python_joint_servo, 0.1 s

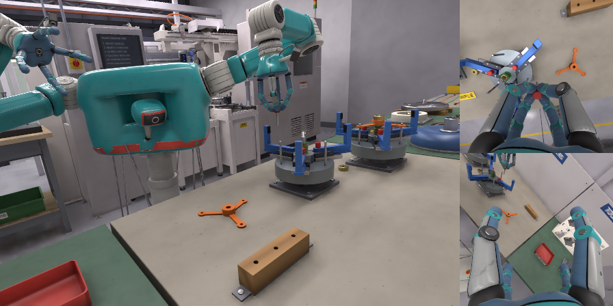R joints 65 41 -8 133 82 -87 127, 368 -81 399, 40 79 -46, 85 -51 -15, 126, tips 0 -73 123, 72 0 123, 0 72 123, -72 0 123. L joints 92 110 -74 128 -73 90 22, 327 429 253, 11 7 -99, 95 -28 9, 8, tips 0 11 122, 9 0 122, 0 -11 122, -13 0 122. Torso joints 454. Base. Camera 1000 319 330, -96 -3 -27, -1 100 -9
right.servo_j([1.127, 0.711, -0.138, 2.324, 1.437, -1.516, 2.216])
right.gripper.move(0.126)
right.move_thumb(0.000, -0.073, 0.123)
right.move_index(0.072, 0.000, 0.123)
right.move_middle(0.000, 0.072, 0.123)
right.move_ring(-0.072, 0.000, 0.123)
left.servo_j([1.600, 1.913, -1.295, 2.234, -1.283, 1.566, 0.391])
left.gripper.move(0.008)
left.move_thumb(0.000, 0.011, 0.122)
left.move_index(0.009, 0.000, 0.122)
left.move_middle(0.000, -0.011, 0.122)
left.move_ring(-0.013, 0.000, 0.122)
torso.move(0.454)
base.move(0.000, 0.000, 0.000)

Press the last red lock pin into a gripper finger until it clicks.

right.servo_j([1.127, 0.709, -0.141, 2.322, 1.435, -1.515, 2.215])
left.servo_j([1.599, 1.915, -1.295, 2.235, -1.282, 1.566, 0.396])
left.gripper.move(0.000)
left.move_thumb(-0.001, -0.009, 0.108)
left.move_index(-0.021, 0.000, 0.098)
left.move_middle(-0.002, 0.019, 0.098)
left.move_ring(0.019, 0.000, 0.098)
base.move(0.000, -0.003, 0.083)
